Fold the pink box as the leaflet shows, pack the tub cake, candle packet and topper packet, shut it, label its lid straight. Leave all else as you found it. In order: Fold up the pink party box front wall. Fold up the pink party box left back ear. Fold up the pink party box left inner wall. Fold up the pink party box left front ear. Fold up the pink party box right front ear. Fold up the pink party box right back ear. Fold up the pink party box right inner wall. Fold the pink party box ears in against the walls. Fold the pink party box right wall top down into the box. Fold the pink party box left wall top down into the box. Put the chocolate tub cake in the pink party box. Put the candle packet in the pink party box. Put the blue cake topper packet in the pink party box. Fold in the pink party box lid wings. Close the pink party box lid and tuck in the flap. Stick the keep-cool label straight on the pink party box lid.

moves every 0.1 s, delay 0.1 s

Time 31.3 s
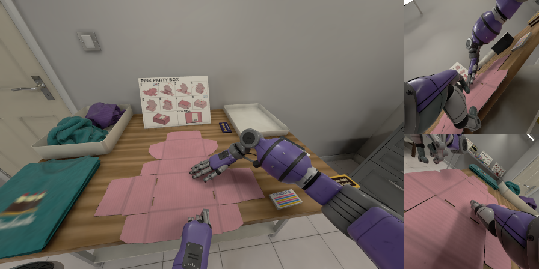C536 R514620339493600503401494491030t556604574i526644597m502654601r483645597e582576283 L497609286495583556476553419022t517478606i517427608m506457575r490460566e419593255

Ri500497502
Ri500497502m515472522
Ri500499500
Rm514471522
Ri500501500
hold
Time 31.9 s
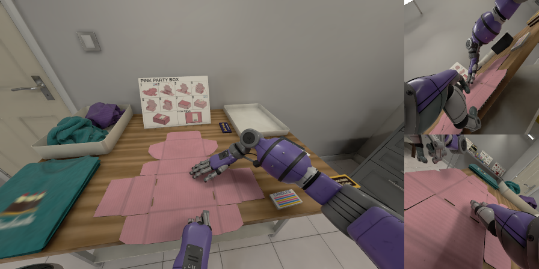C536 R515620339494600502401494491030t556604574i527643596m504655600r483645597e582576283 L497609286495583556476553419022t517478606i517427608m506457575r490460566e419593254

hold
L500500500
Ri500499501m514470523
Ri500498501
Ri500499501
Ri500499500
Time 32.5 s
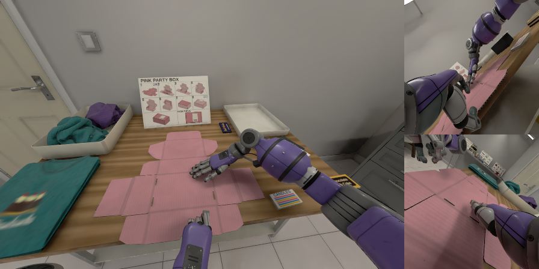C536 R515620339494600502401494491031t556604574i527644597m505655600r483645597e582576283 L497609286495583556476553419022t517478606i517427608m506457575r490460566e419593254

L498509502
L497520504499501500500
Ri500501500 L497521508
Rm513469523 L497516511500501499500
Ri500500501 L498507513e494493505
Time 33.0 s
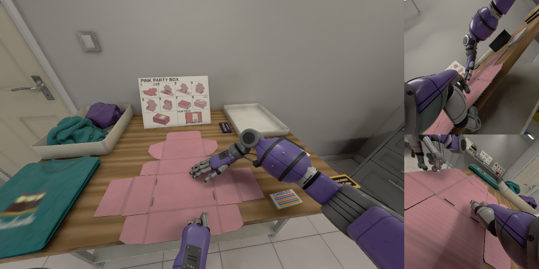C536 R515620339494600502401494491031t556604574i527644596m505655600r483645597e582576283 L496615288496583555475552419022t517478606i517427608m506457575r490460566e417593252

L498499514500501500500
Ri500499500 L499491511
Ri500501498 L499485507
Ri500501499 L499479508
Ri500500501 L499475512t499500500e501492513
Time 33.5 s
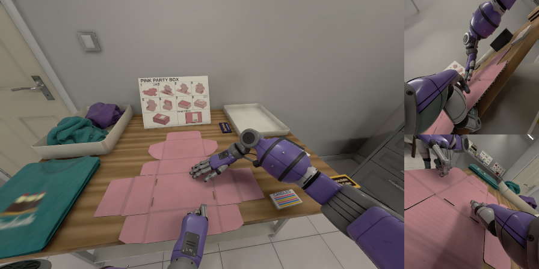C536 R515620339494600502401494491031t556604574i527644596m505654601r483645597e582576283 L495614293497583555474553419022t517479606i517427608m506457575r490460566e415590255

L498474517499499499500e501489516
Ri500498502 L497475521497498499500t499499500e501488516
Ri500497504 L496477528495496498500e502487516
Ri500497503 L494482533492493496500e503487515
L493490536490490495500t498497499e505490513
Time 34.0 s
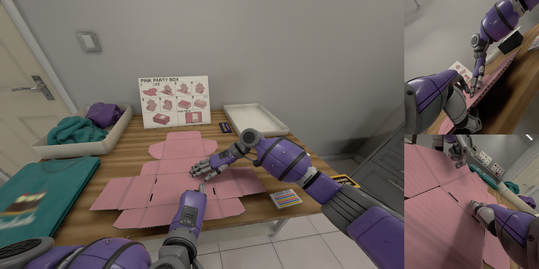C536 R515619340493600502401493492031t556604574i526646594m504654601r483645597e582576284 L494600303497585552478550416024t518480607i517427608m506457575r490460566e416584263

Ri501495505 L493497534490489494500e507495510
Ri501494506 L492503533491487494500e509499508
Ri501494506 L492508534491486494500t497493498e510500507
Ri504497502m516471521 L491513536491487496500t495489496
Ri504494505m518472521 L491516536492489497500t494485494
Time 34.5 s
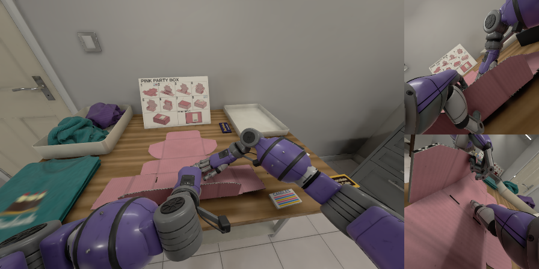C536 R514619340493600502400493493030t556604574i522644597m500652603r483645597e581576284 L492600316498595533500533405032t520489610i517427608m506457575r490458567e420582268

Ri506498499m518472521 L493503517496493499500t494480492r500502499
Ri506500498m519472521 L497485493t494479490
Ri507501496m518471521 L502481472501501500500e502499502
Ri504500498m519471521 L503481465501504500500e501498501
Ri499499501 L497481468499507501500t501499500
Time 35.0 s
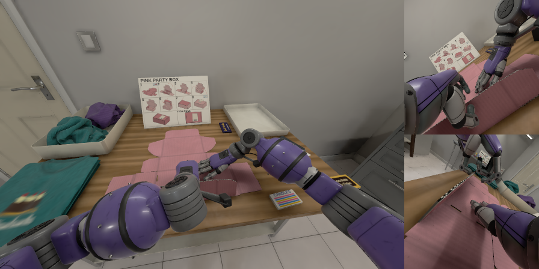C536 R515620339493600502401493492029t556604574i528642597m502654602r483645597e582576283 L491598316498597524509524403016t514473602i517427608m506456575r490460566e423582270

Ri497499502 L489481474496511500500t501502502
Ri497500502 L489488484496509500500t502506504
Ri499501501m513470522 L494496493t501507504
Ri499501500
Rm512470522
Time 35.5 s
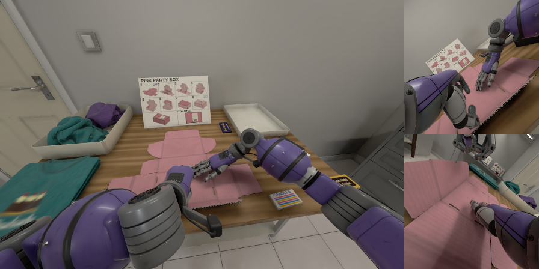C536 R515620339493600502401494491030t556604574i527643597m507654601r483645597e582576283 L488590304501598521496521402020t516476605i517427608m506457575r490460566e418580268

Ri499501499 L499501502
R502516496 L484500510499504500500
R502517499m511470522 L465499520498510500500
R501516501i501500500 L455498525497513500500e443474471
R501516501m509469523 L453498526497514500500e447469468
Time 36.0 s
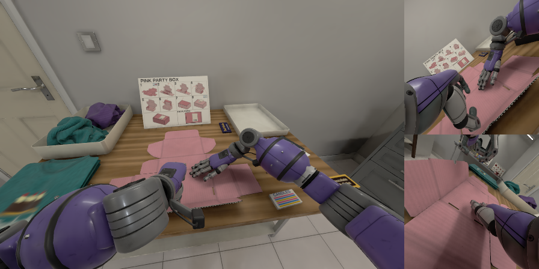C536 R514620340493600502401493491031t556604574i526644596m509654601r483645597e580576284 L481590309502598519490519402022t516478606i517427608m506457575r490460566e408577264

R501516502m506470523 L453497527497514500500
R501516503m503470523 L454498526498514500500
R501516503m500471523 L458500526498514500500
R501516503m497471523 L466502526498515500500
R502516502m495471523 L473505528499516501500
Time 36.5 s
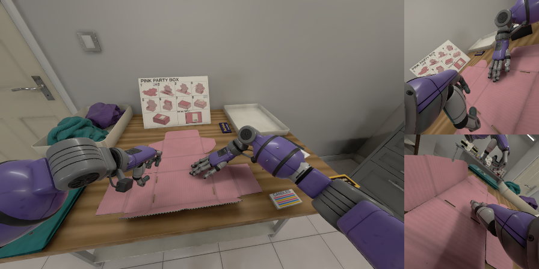C536 R514620343493600501401493488030t556604574i529644596m517653601r483645597e577575287 L457589322505599513464514408022t516478606i517427608m506457575r490460566e387562249

R502516502m493471523 L479508528499517501500
R502516503m491471523 L483510528499518501500
R502516503m490471523 L484510527499517501500
R502516504m488472523 L484510527499517501500
R502516504m486472523 L483511527498518502500
